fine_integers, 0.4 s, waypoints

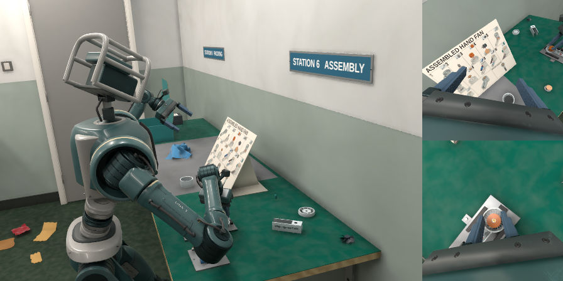R 375 -26 54, 26 33 -91, 78 -63 0, 36. L 350 421 315, 71 -40 -58, -68 -61 -41, 110. Base. Camera 39 -1219 694, 25 93 -28, 96 -28 -7
37548,-2557,5430,-26159,-12440,-5714,3586,35032,42084,31540,-24185,13827,-14461,11000,0,0,0

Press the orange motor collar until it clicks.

37548,-2565,5408,-26161,-12441,-5716,1279,35031,42083,31537,-24186,13827,-14461,11000,-9,-4,0
